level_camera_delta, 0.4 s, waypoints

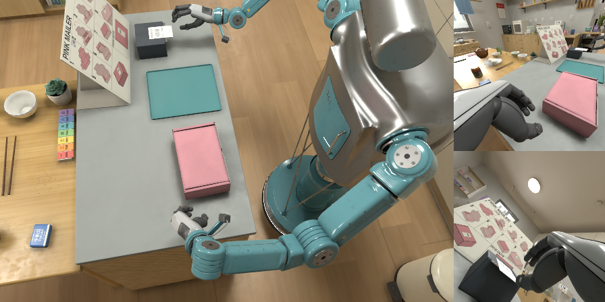R -146 975 1035, -82 57 2, -57 -82 1, 30, tips 15 25 125, 21 69 125, 4 69 125. L -50 955 284, 28 82 51, 93 -9 -37, 27, tips 15 -26 124, 21 -68 125, 4 -68 125. Base. Camera 1907, 3 89 45, 100 -4 0

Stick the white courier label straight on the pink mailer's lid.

R476528496501500518501t500500500i500500500m500500500 L500500500500500500501t500500500i500500500m500500500 B500500500
